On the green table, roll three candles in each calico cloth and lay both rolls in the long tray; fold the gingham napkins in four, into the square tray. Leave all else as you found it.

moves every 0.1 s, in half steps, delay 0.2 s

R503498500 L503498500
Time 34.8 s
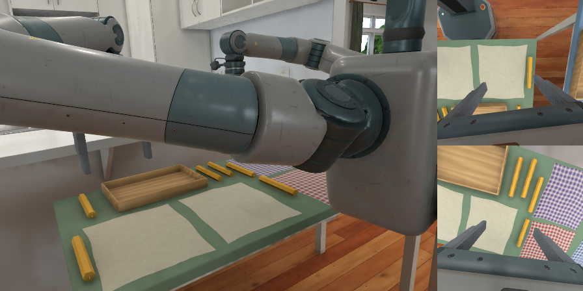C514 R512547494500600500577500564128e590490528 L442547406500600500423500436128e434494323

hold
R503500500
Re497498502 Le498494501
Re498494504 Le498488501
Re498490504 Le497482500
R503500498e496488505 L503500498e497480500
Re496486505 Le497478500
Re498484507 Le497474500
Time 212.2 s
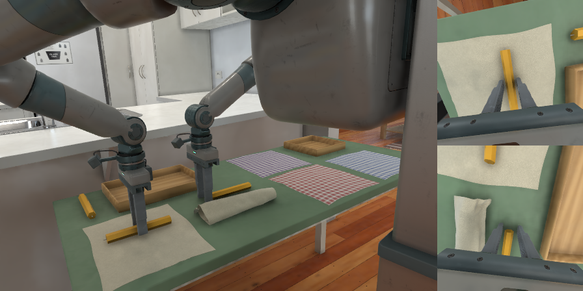C514 R484600469500600500449500586038e548487501 L443599426500600500448500586037e400485369

R515498506 L502442499500492500500
R519498508 L500436500501490502500
R520498510 L498450501500488500500
R517498510 L495468504500484500503
R517498510 L489484508500480500500
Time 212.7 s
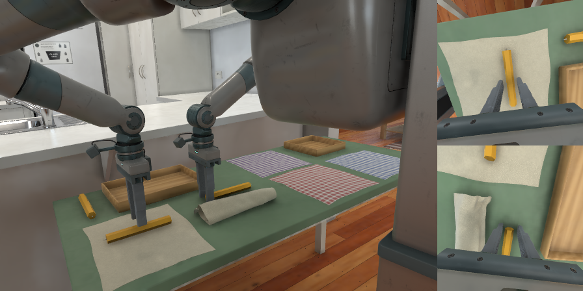C514 R486600471500600500449500586038e551487503 L443590426500600500444500583037e398480366

R517498510 L482490513500476500500
R519498508 L476492521500472500500
R518498507 L471492524500468500500
R518498507 L464492529500464500500e503500508
R519498508 L458494531500460500500e504496512
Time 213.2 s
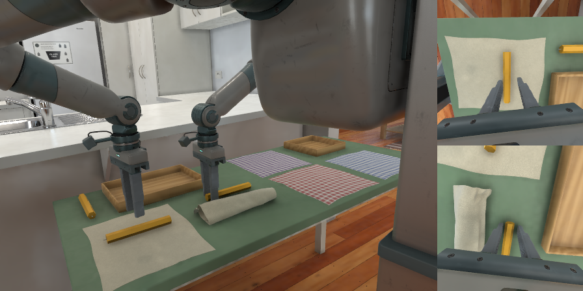C514 R489599473500600500449500586038e554487504 L440587428500600500434500575040e398479366

R519498508 L452494536500458500500e505498514
R519498508 L447494539500456500500
R517498510500498500500 L443492545501454502500
R517498510 L442494546501452502500
R517498510 L439494545501450502500
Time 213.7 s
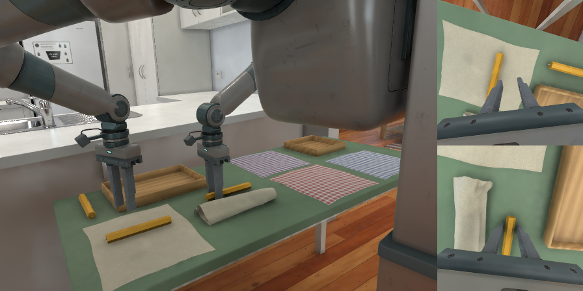C514 R492599475500600500449500586038e557486505 L431586435501600500415501553040e399478367

R519498508 L437494547501450502500
R518498507 L437494547500450500500
R518498507 L436496548500450500500
R516498508 L437496549501450502500e519510538
R516498508 L437496547501452502500
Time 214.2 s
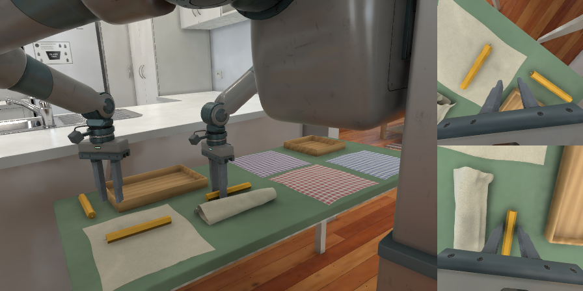C514 R496599477500600500448500586038e561486506 L417585446501600500402501517040e401481371

R515498506 L440494547501454502500
R516498505 L442496543501454502500
R515498506 L444496542501456502500
R515498506 L447496539501458502500
R514498505 L452496536501462502500
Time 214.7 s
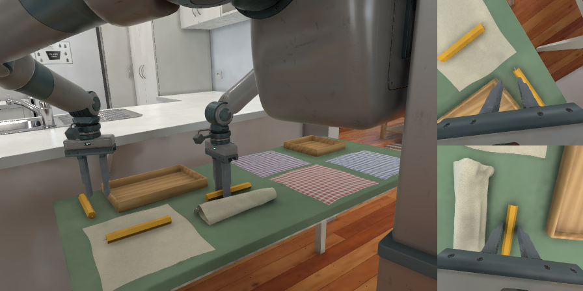C514 R499599478500600500448500585038e564485507 L404585456501600500401501483040e404483378

R514498505 L457496532501466502500
R511498504 L462498526501470502500
R510498503 L467498522501472502500
R507498502 L474496519501478502500
R507498502 L481498514500482500500
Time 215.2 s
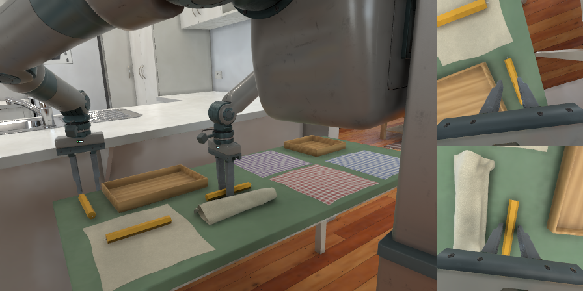C514 R501599480500600500448500586038e566485508 L395585462500600500408500460040e408485384

R507498502 L486508508500486500500
R507500502 L491522504500488500500
R507500502 L494538502501490502500e524528525
Re496494501 L496550501
R504498499 L497552500501494502500
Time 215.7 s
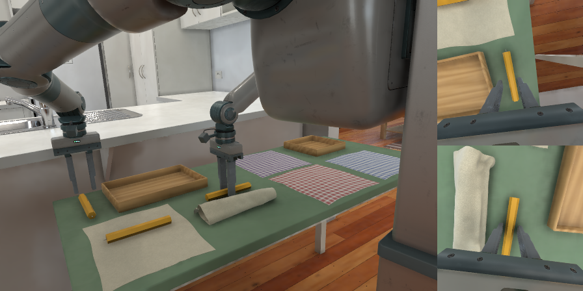C514 R502599481500600500448500586038e568485508 L390587465501600500415500448040e412489389

L499548498
L499538498
R503498498 L502526499
L502516499
L502512496
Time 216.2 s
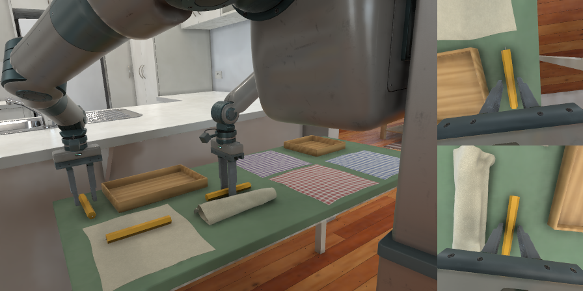C514 R503599481500600500448500586038e567484508 L390597466500600500416500445040e417496392

L502508496
hold
L500502497
hold
hold
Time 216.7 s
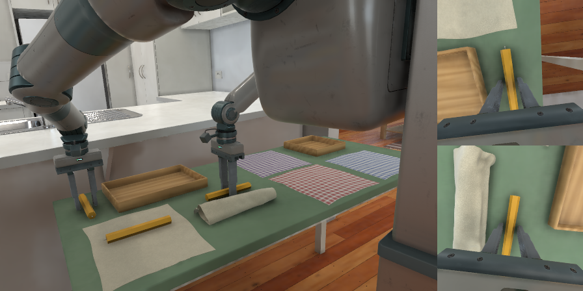C514 R503599481500600500448500585038e568484508 L390600466500600500416500445040e418497392

hold
L503496498
hold
R500498500500500500495 L503496498500500500494
hold
hold
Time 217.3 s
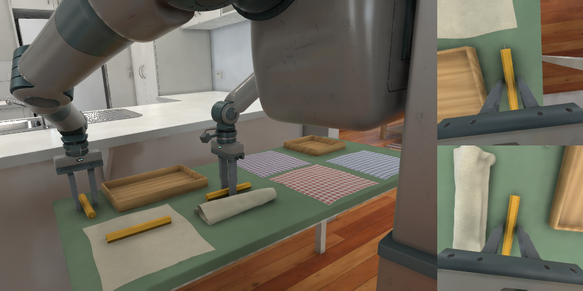C514 R503599481500600500448500586033e568484508 L390600466500600500416500445034e418497393

hold
R500498497500500500494 L502498496500500500493
hold
R500498497500500500493 L502498496500500500494
hold
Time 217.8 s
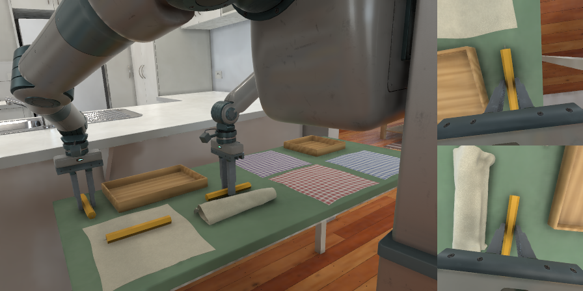C514 R503599481500600500448500586027e568484508 L390600466500600500416500445027e418497393

R502498499 L500496497500500500495
hold
R502498499500500500495
L503496498
hold
hold
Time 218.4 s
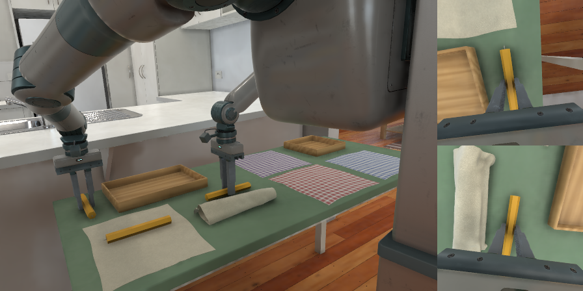C514 R503599481500600500448500586023e568484508 L390600466500600500416500445024e418497393

hold
hold
hold
L504496495
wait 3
R500488497 L502484496
R500480497 L502472496
R500470497 L500462497
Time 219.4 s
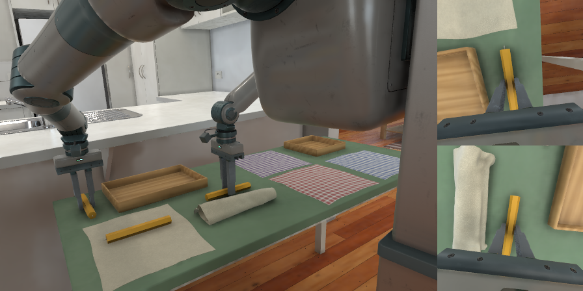C514 R503599481500600500448500586023e568484508 L390600466500600500416500445024e417497392

R502468499 L501458494
R502466499 L502458496
R502468499 L502458496
R500468497 L502458499
R500470497 L502462496
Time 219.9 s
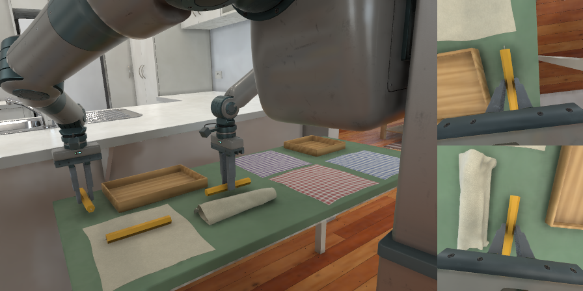C514 R503594481500600500448500586023e569480509 L390593466500600500416500445024e414492390

R500476497 L502472496e499484506
hold
R502494499
hold
hold
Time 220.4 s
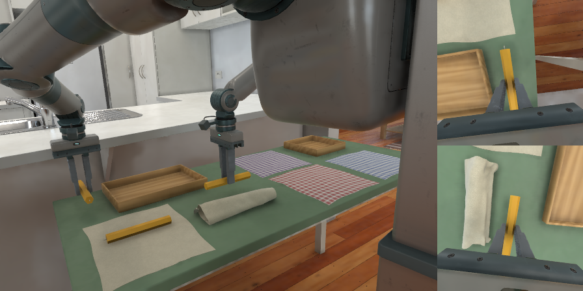C514 R503589481500600500448500586023e570478509 L390587465500600500416500445024e412488389

hold
R498496491 L501496494500504500500
R492496483 L500494493500508500500
R483494470 L496494485500516500500
R475494456 L494492479501524502500
R467492442 L492492473501532502500
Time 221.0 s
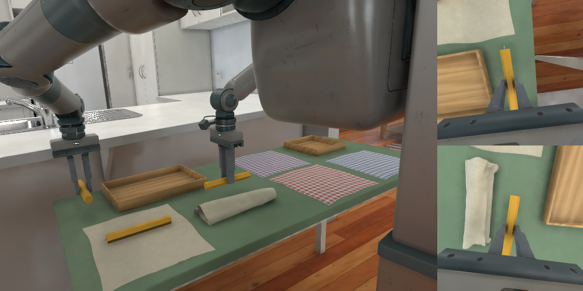C514 R503589480500600500448500586023e569478509 L390587465500600500416500446024e412488388

R460490433 L490490467500540500500
R454490425e430504480 L491490464500544500500
R451490421 L490490460500548500500
R449492418 L491490457500550500500
R447492419 L491490457500550500500e480490470
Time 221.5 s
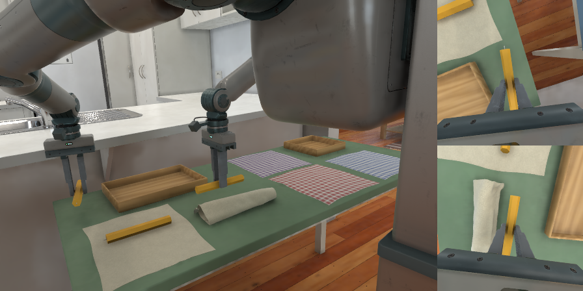C514 R495588467500600500448500586023e556479506 L387586459500600500404500470024e407486381

R447494425 L493492458500548500500
R447494429501500502500 L495494459500546500500
R448496437 L497496455499544498500
R449498441 L499496456499542498500
R447498442e436512461 L503496450500542500500
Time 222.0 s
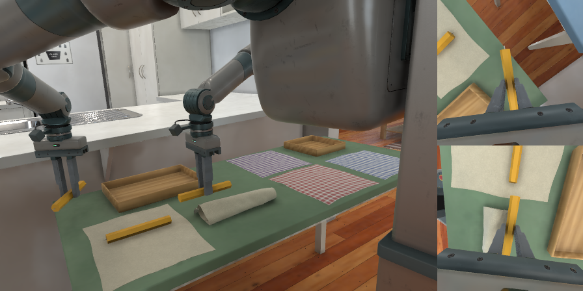C514 R483587452500600500448500586023e541482499 L385585451500600500400500505024e402484373

R444500442e433508457 L506496448500544500500
R441500441 L510498443500544500500
R440500440 L512498439500546500500
R440500440 L512498436498546501500
R440502440 L515496436500546500500e483488450
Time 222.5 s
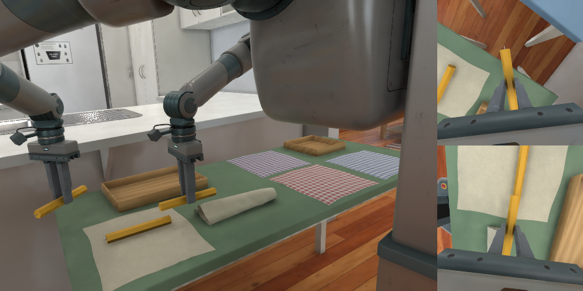C514 R471587440500600501448499586023e527484490 L386585441500600500406500535024e397482362

R441502441 L517496435500544500500
R444502445 L517496435499542498500
R449502448 L518498437499540498500
R451502451 L516498441499538498500
R456502458 L517498445500534500500
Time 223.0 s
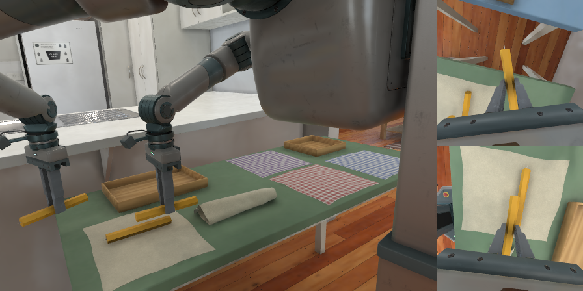C514 R459588428500600501448500586023e515487479 L388585428500600500422500563024e393479350

R462502463 L515498449498530501500
R470504470 L515498456498526501500
R478506474e474506469 L512498463500522500500
R484512482 L509496468500518500500
R489520486 L508496474500514500500
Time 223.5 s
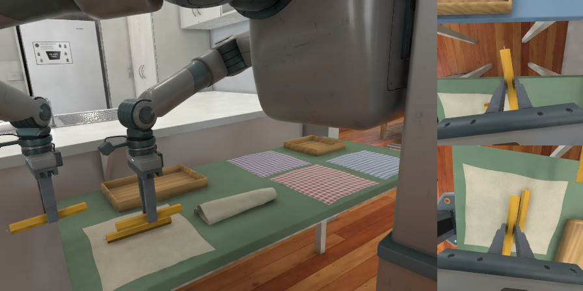C514 R450589420500600501448500586023e509490472 L391585417500600500439500579024e392478340

R493530490 L508496477500512500500
R496536491 L507498480500510500500e498494491
R498534494 L506498485500508500500
R499528496 L506496491
hold
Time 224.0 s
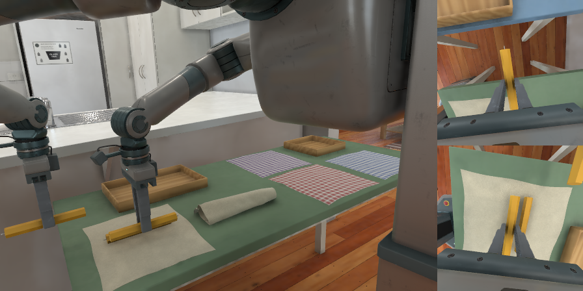C514 R448595418500600501448500586023e507494468 L392585412500600500447500585024e391477336

hold
R502500499
hold
hold
hold
R503498500
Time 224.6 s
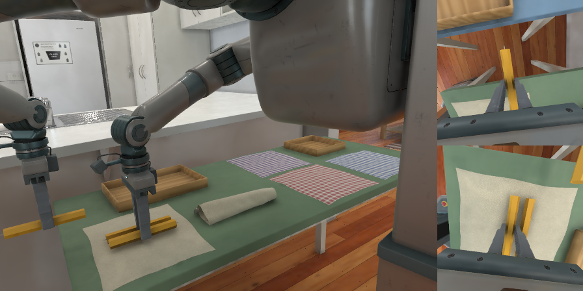C514 R447598417500600501448499586023e507495467 L392585411500600500448500585024e391477336

L503498500
R504498502
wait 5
R502500499500502500500
R502502499
R503504498
hold
R503502500498500501500
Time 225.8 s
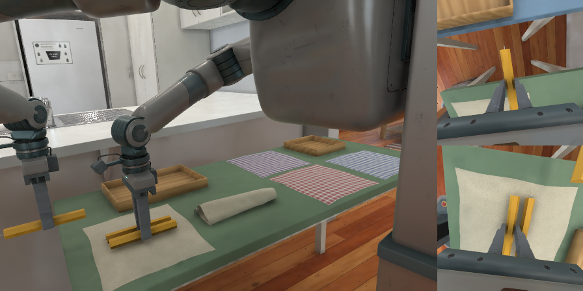C514 R447598417500600501449499586023e507496467 L392585411500600500448500585024e391477336

R503502500
R503504500
hold
R503498500
R503498500
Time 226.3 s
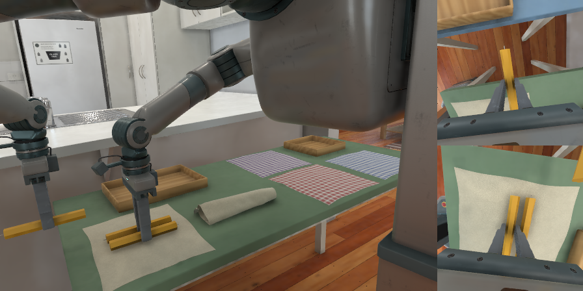C514 R448599417500600500449500586023e507496467 L392585411500600500448500585024e391477336

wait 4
R502498499500500500510
R502498499500500500504
hold
hold
R504496499504500502500
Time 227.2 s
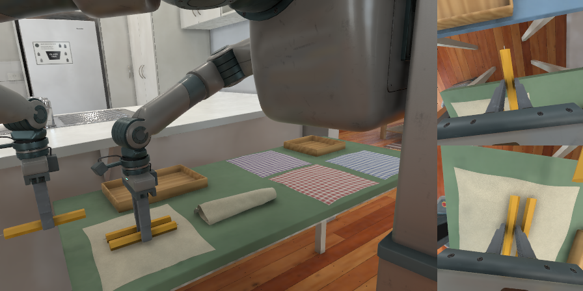C514 R447599417500600500449500586027e507496467 L392585411500600500448500585024e391477336

R504492499509500506500
R503490498516500511500
R502488499524500515500
R502490499529500518500
R503490500534498519500
R503492500536500521500e476502465
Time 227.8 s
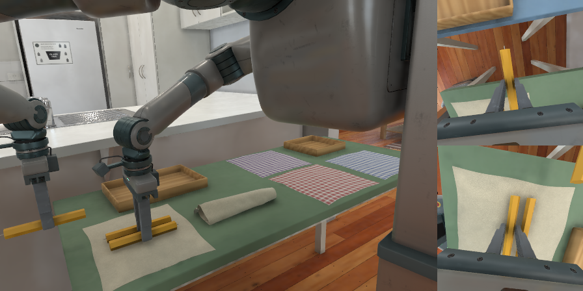C514 R448598417494599510449489585027e505494465 L392585411500600500448500585024e391477336

R503492498536500521505e484522465
R502492499533500520500e494542469
R500490500530500520503e500548473
R500490503525500516500e503546478
R499492506520500513500e502536483
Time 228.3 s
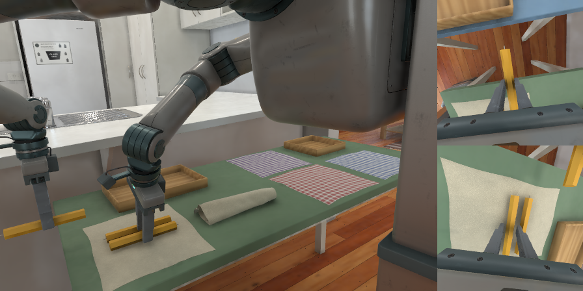C514 R448597417480592533452462579035e502498459 L392585411500600500448500585024e391477336

R499494506e506530491
R498496507e508524497
R497498510503500500500e508518501
R496500511
R496498511
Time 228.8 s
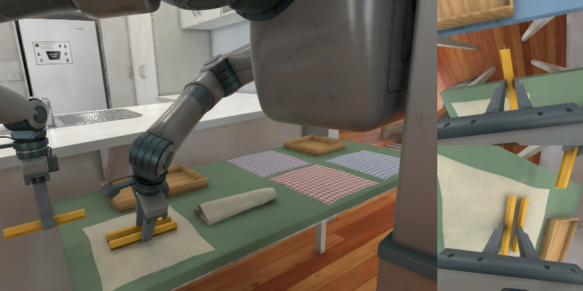C514 R447596418474587542455451575035e503503457 L392585411500600500448500585024e391477336

R496498511
R496498511
R496498511
hold
R499498506
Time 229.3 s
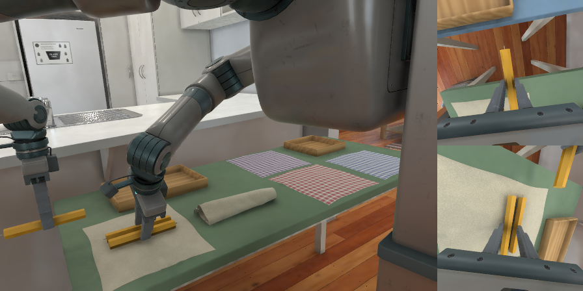C514 R446596420475587543455450574035e504504458 L392585411500600500448500585024e391477336

hold
hold
hold
R505490496
R508484491
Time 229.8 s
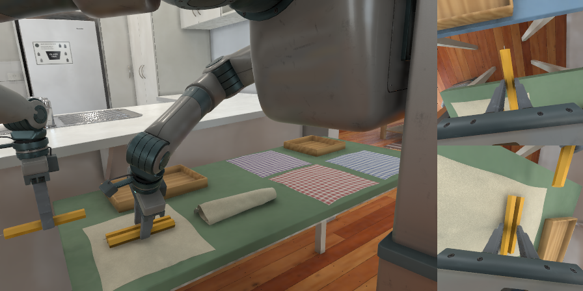C514 R445596421475587543455450574035e504504458 L392585411500600500448500585024e391477336

R511476484497500500500
R514470485493500498500
R519468496488500494500 L508496501
R527468512483500490500 L517498502
R540470530476500485500 L529498508
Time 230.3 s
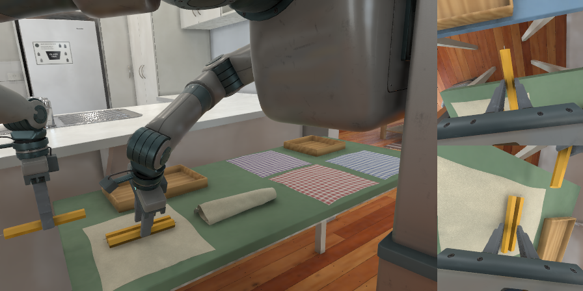C514 R446593420475588541455452575035e504503459 L392585411500600500448500585024e391477336

R552470543471500482500e553466585 L541498512
R560474550470500483500e565470591 L548498514500502500500
R564480552470500483500 L554498515
R558486551475500486500 L559498516
R554494552480500487497 L565498517
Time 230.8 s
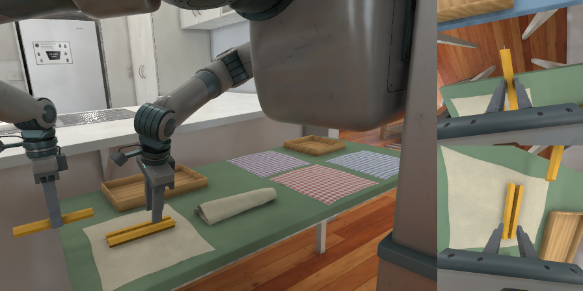C514 R455587427485596525451471582035e516496477 L398585413500600500448500586024e391478339

R549498556484500489500 L574500519
R547502563484500489500 L583500521e507504547
R544504569486500491500 L592502523e509506553
R541504572487500492500 L596500525
R537504572488500494500 L599502526499500498500
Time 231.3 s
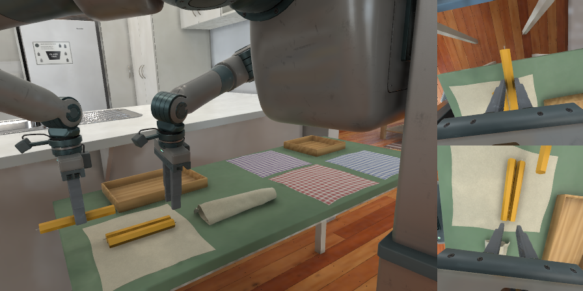C514 R466586438494599511449487585032e529495489 L413586417500600500449500586024e392479346

R531504572488500494500 L596502525
R523504568491500494500 L590504523
R518504561492500496500 L580506520
R510504550495500496500 L568506517
R502502543 L554506512
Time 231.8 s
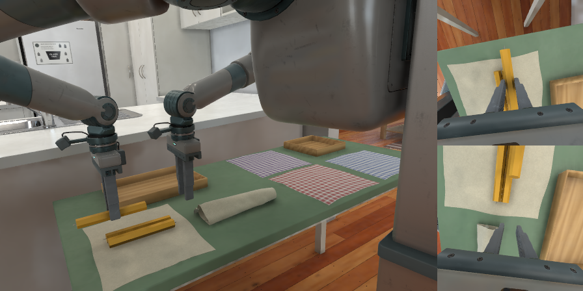C514 R472587453498600502448497586032e541493497 L432586422500600500449500586024e395482357

R494502532499500498500 L540510510
R488502527 L530514507
R484502522e489496496 L521518504
R484500519 L515520504
R485498516 L512520503
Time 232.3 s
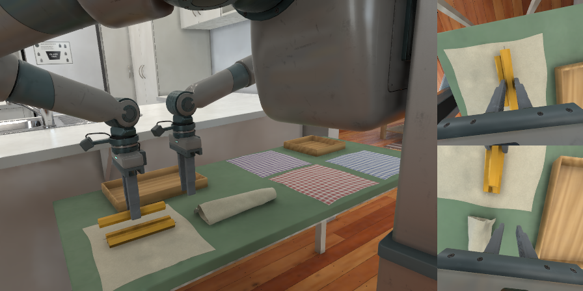C514 R471588461500600500448500586032e543493498 L441589425500600500449500586024e398485362

R488498511 L508516501
hold
hold
hold
hold
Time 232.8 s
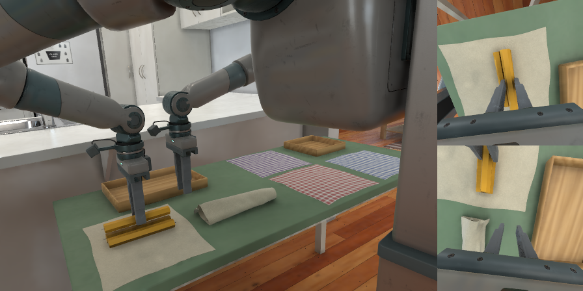C514 R469589464500600500448500586032e542492497 L443592426500600500449500586024e399488364

L503498500
hold
L503500500
L502500499
L502502499501500502500
L502502499
L502502499
L502502499
